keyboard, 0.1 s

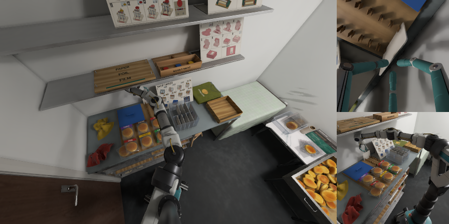R -241 956 853, 26 93 26, -38 -15 91, 20, tips 0 -17 199, 14 8 199, -14 9 200. Base. Head -68 56. Camera 1097, 0 84 55, 100 0 0

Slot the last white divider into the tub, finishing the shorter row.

> d1 f8 s1 e1
